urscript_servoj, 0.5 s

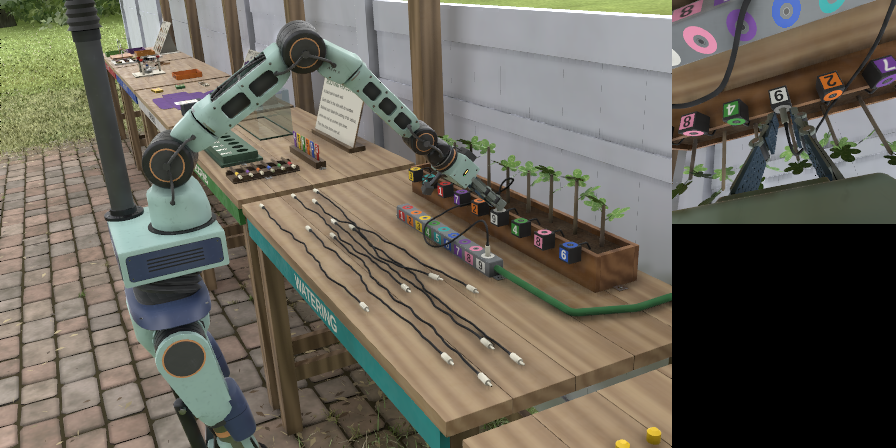R joints 18 51 13 89 -4 -3 -9, 776 -88 985, 71 1 -70, 0 100 1, 24. Torso joints 441. Base. Camera -160 -1485 1595, 32 88 -36, 92 -38 -9
servoj([0.3189, 0.8843, 0.2283, 1.5473, -0.0718, -0.0508, -0.1626])
rq_move(211)
set_torso([0.441])
set_base([0.000, 0.000, 0.0000])

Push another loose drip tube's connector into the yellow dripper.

servoj([0.3389, 0.8005, 0.2402, 1.6422, -0.0703, -0.0510, -0.1587])
